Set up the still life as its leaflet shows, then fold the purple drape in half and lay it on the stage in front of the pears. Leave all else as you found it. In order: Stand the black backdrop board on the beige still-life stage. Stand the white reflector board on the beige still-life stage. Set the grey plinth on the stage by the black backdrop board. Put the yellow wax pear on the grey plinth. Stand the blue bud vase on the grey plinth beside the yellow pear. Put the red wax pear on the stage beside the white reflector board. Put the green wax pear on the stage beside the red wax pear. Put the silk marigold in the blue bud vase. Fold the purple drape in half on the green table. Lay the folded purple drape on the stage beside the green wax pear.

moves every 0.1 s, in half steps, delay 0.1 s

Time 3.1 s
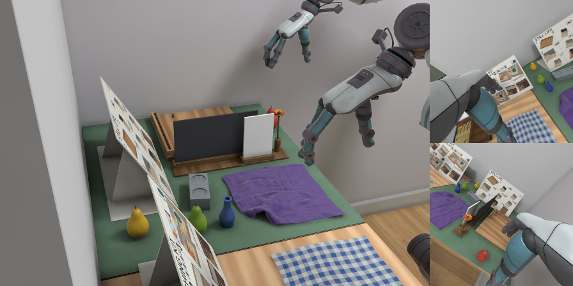C531 R565640619501600500407501464119t521486652i530630654m506630655e699574648 L561616439500600500594500535119t521514652i530370654m506370654e655614373

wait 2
L500502500
R500502500
Re497490503 Le503494499
hold
Re496482505 Le505490498
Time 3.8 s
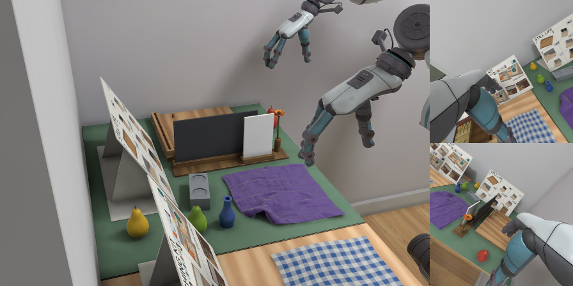C531 R564640619501600500407501464119t521486652i530630654m506630655e699573648 L561616439500600500594500535119t521514652i530370654m506370654e655613372

Re496482505 Le505492498
Re496478505 Le507488498
Re494480506 Le506490496
Re494476506 Le508486496
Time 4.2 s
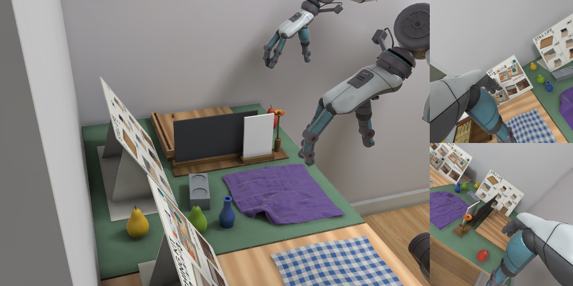C531 R565640619501600500406501465119t521486652i530630654m506630655e698568649 L561616439500600500594500535119t521514652i530370654m506370654e657610372

Re494474506 L500502500e508486496
R498502499e492472506 Le510484497
Re491470507 Le510482497
Re491466507 Le510482495
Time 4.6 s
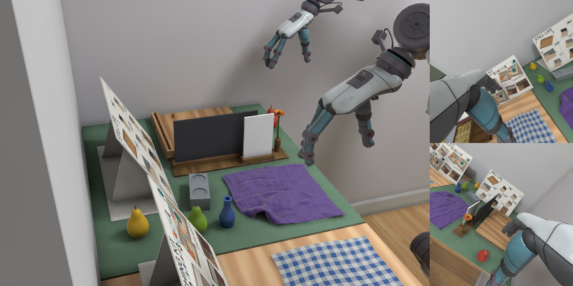C531 R564640619501600500407501464119t521486652i530630654m506630655e696562651 L561616439500600500594500535119t521514652i530370654m506370654e659607371

Re491464507 L500502500e512480496
Re488464509 Le512478496
Re488464509 L500502500e511478498
Re487462508 Le511478498
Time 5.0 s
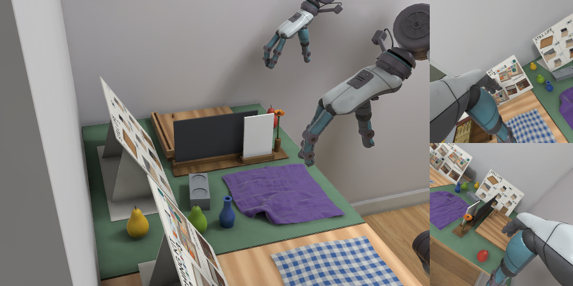C531 R564640619501600500406501465119t521486652i530630654m506630655e694554653 L561616439500600500594500535119t521514652i530370654m506370654e661602371

Re487460508 Le511478498
Re485460507 Le511476498
Re485460505 Le511476498
Re483462505 Le510478497
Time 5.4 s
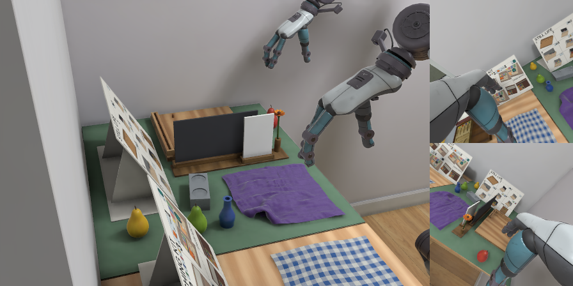C531 R564641619501600500406501465119t521486652i530630654m506630655e691546654 L561616439500600500594500535119t521514652i530370654m506370654e663597370

Re483462505 Le510478497
Re483462505 Le509478499
Re482462504 Le509476499
Re480462504 Le509476499
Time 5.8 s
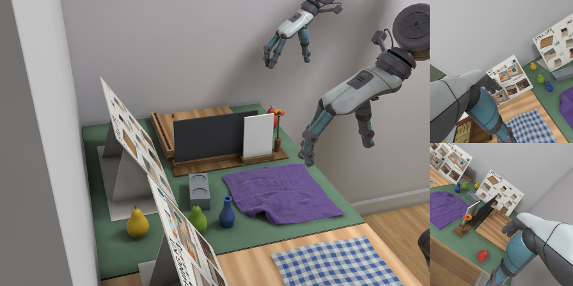C531 R564640619501600500406501465119t521486652i530630654m506630655e688539655 L561616439500600500594500535119t521514652i530370654m506370654e665593370

Re480462504 Le509476499
Re480462504 Le507476498
Re478462501 Le507476498
Re477462498 Le507476498
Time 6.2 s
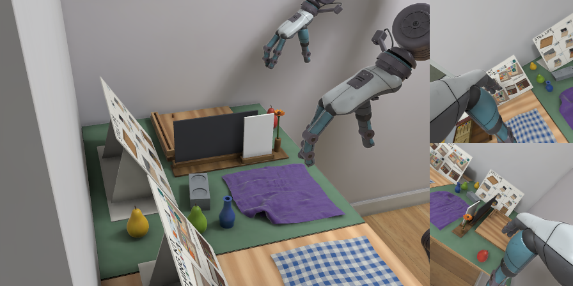C531 R564640619501600500406501465119t521486652i530630654m506630655e684531656 L561616439500600500594500535119t521514652i530370654m506370654e667588369

Re477464498 L502502501e507478498
Re475462498 Le507478498
Re474460495 Le507476498
Re472462495 Le506476500
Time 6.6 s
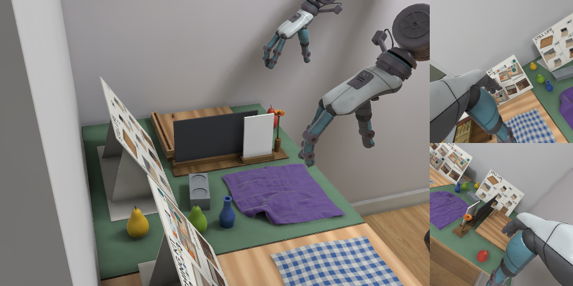C531 R564641619501600500406501465119t521486652i530630654m506630655e677521656 L561616439500600500594500535119t521514652i530370654m506370654e668581369

Re472464495 Le506478500
Re472464495 Le506476500
Re472466496 Le506476500
Re470464496 Le506476500
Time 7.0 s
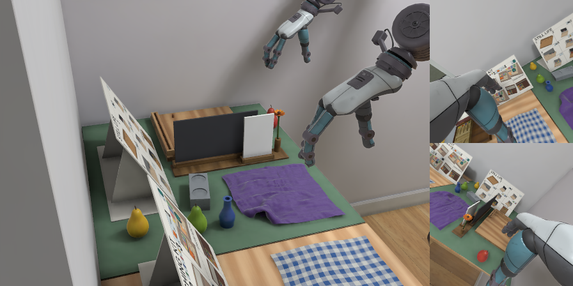C531 R565641619501600500406501465119t521486652i530630654m506630655e671513655 L561616439500600500594500535119t521514652i530370654m506370654e669576369

R500500500e467462493 Le506474502
Re467464493 Le506472502
Re468466493 Le506472502
Re468468493 Le506472502
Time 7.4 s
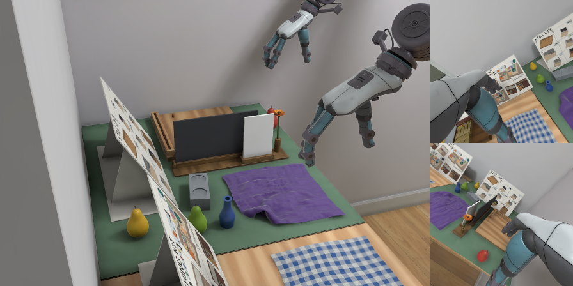C531 R565641619501600500406501465119t521486652i530630654m506630655e664506654 L561616439500600500594500535119t521514652i530370654m506370654e671570370

Re468470493 Le507472505
Re468470495 Le507472505
R500498500e472474495 L500498500e507474505
Re477478494 Le505478504
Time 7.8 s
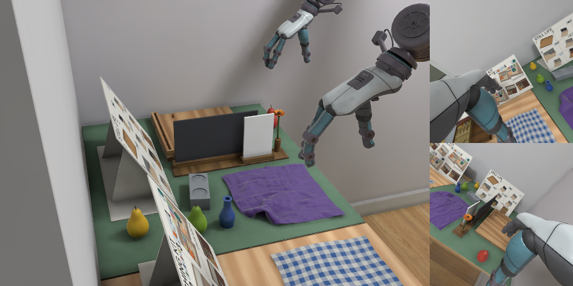C531 R565641619501600500406501465119t521486652i530630654m506630655e658499652 L561616439500600500594500535119t521514652i530370654m506370654e672564371

Re480482495 Le505482504
Re482484496 Le505482504
Re484486497 L500496500e505482504
Re486488497 Le505486504
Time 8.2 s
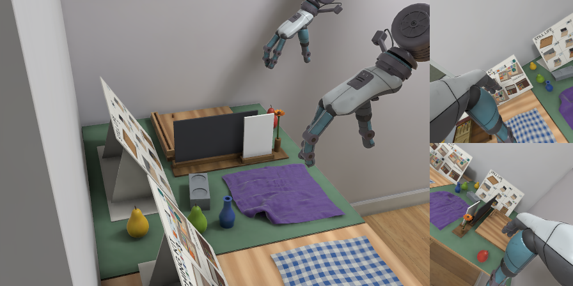C531 R565641619501600500406501465119t521486652i530630654m506630655e653496652 L561616439500600500594500535119t521514652i530370654m506370654e673560371

Re488490498 L500496500
Re491490497
R501498498
R501496498e498494499 L500496500e501492503
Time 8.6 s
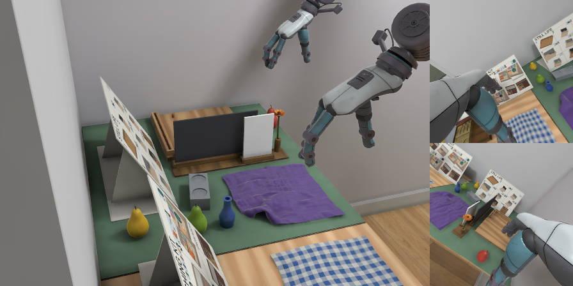C531 R565641619501600500406501465119t521486652i530630654m506630655e651494651 L561616439500600500594500535119t521514652i530370654m506370654e673558372

Re499496502 Le501492503
hold
hold
hold
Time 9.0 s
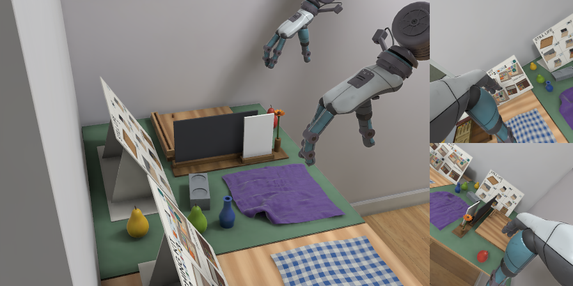C531 R565641619501600500406501465119t521486652i530630654m506630655e651494651 L561616439500600500594500535119t521514652i530370654m506370654e674557372

hold
hold
hold
R498498499
R497500497500498500500 B501501498
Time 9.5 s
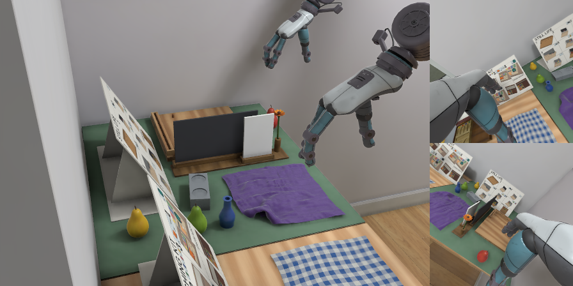C531 R565640619501600500406501465119t521486652i530630654m506630655e651494651 L561616439500600500594500535119t521514652i530370654m506370654e674557372

R498500493 B503501495
R497498490500498500500 L500500500 B504502493
R496498488500496500500 B505502492
R496500486500496500500 B506503491
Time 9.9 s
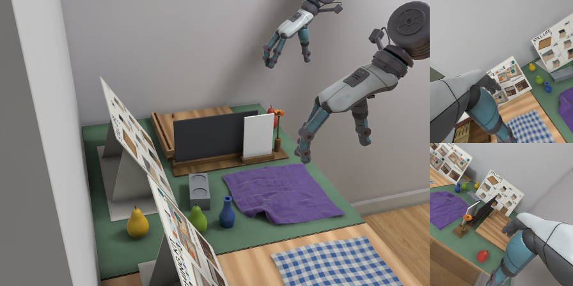C531 R565640619501600500407501464119t521486652i530630654m506630655e651494652 L558616441500600500594500533119t521514652i530370654m506370654e670557372

R495500483500496500500 B507504489
R495500479500494500500 B508504487
R493498477500494500500 B509504485
R493500477500494500500 B510504483
